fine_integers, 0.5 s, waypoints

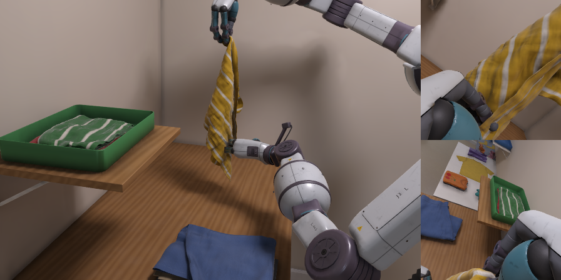R 708 -285 586, -3 -8 -100, 34 94 -9, 0, tips 22 44 155, 30 64 155, 6 63 155. L 630 -291 207, 31 -91 -27, -95 -32 1, 24, tips 22 -36 153, 30 -80 155, 6 -81 154. Base. Camera 468 974 669, 20 -92 -33, -97 -23 4
70848,-28509,58644,-5439,-30799,1379,0,2150,4447,15454,2988,6408,15532,611,6348,15461,62982,-29072,20742,16789,-11936,12670,2437,2163,-3555,15320,2966,-7978,15481,579,-8086,15439,0,0,0

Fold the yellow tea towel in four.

70843,-28502,58657,-5436,-30796,1378,0,2173,5610,15117,2927,5540,15223,627,6106,15351,63290,-28954,20730,16793,-11935,12673,751,2178,-4307,15321,2965,-6825,15491,581,-7132,15442,2,1,1
